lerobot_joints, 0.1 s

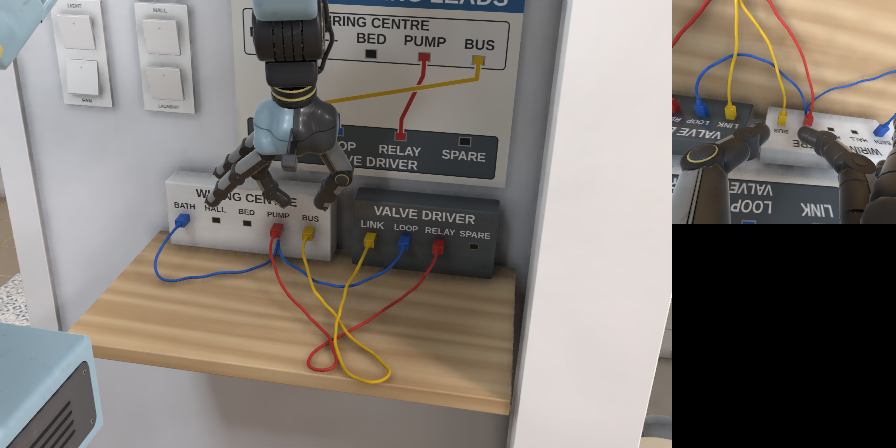R joints 25 44 22 104 -28 19 -83, 795 -92 140, 30 4 -95, -12 99 0, 33, tips 0 -29 176, 30 124 157, 0 27 178, -30 125 157. Torso joints 575. Camera -243 -392 626, 87 21 -44, 24 -97 1
{"j1.pos": 25.3, "j2.pos": 43.6, "j3.pos": 21.6, "j4.pos": 104.2, "j5.pos": -28.4, "j6.pos": 19.1, "j7.pos": -82.9, "grip.pos": 22, "thumb_x.pos": 0.0, "thumb_y.pos": -29.2, "thumb_z.pos": 175.6, "index_x.pos": 30.3, "index_y.pos": 123.9, "index_z.pos": 157.2, "middle_x.pos": 0.0, "middle_y.pos": 27.0, "middle_z.pos": 177.6, "ring_x.pos": -30.3, "ring_y.pos": 124.9, "ring_z.pos": 156.8, "t1.pos": 574.9}

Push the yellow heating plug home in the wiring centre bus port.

{"j1.pos": 25.3, "j2.pos": 42.7, "j3.pos": 21.7, "j4.pos": 105.2, "j5.pos": -28.3, "j6.pos": 19.7, "j7.pos": -82.8, "grip.pos": 24, "thumb_x.pos": 0.0, "thumb_y.pos": -32.2, "thumb_z.pos": 175.6, "index_x.pos": 30.3, "index_y.pos": 124.3, "index_z.pos": 156.9, "middle_x.pos": 0.0, "middle_y.pos": 30.0, "middle_z.pos": 177.6, "ring_x.pos": -30.3, "ring_y.pos": 124.3, "ring_z.pos": 157.2, "t1.pos": 575.1}
